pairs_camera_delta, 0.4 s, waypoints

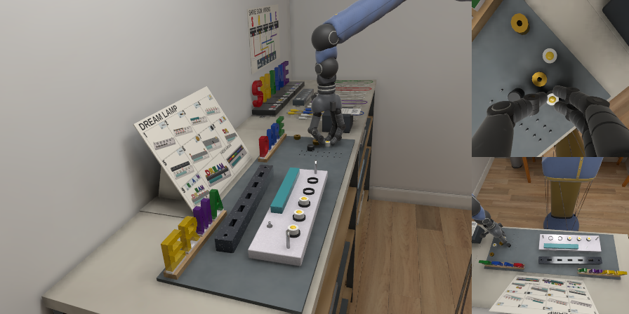R 330 -62 1354, 9 92 39, 94 -21 27, 10, tips 0 -17 175, 15 14 176, -15 18 177. Base. Camera 1392, -9 -92 -39

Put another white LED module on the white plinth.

position x=+0 y=-7 z=-5 grip=-10 thumb thumb_x=+0 thumb_y=+17 thumb_z=-7 index index_x=+0 index_y=-13 index_z=-4 middle middle_x=+0 middle_y=-16 middle_z=-6 | base forward=+0 left=+0 turn_left=+0.0
